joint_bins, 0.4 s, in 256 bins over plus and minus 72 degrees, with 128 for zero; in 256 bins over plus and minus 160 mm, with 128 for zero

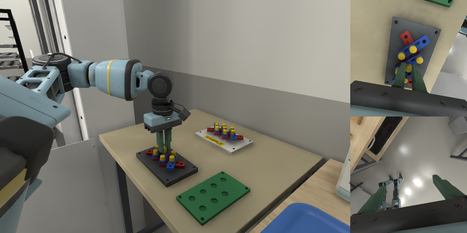R joints 11 126 38 100 -52 99 -150, 415 -379 296, 0 0 -100, 0 -100 0, 110. L joints 86 114 -63 120 100 -83 -47, 281 554 66, 0 0 -100, -81 -58 1, 15. Torso joints 406. Base. Camera 317 -4 388, 0 93 -36, 100 -1 -2

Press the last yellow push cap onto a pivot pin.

128 128 128 128 128 128 128 255 127 127 124 128 126 132 128 0 128 128 128 128
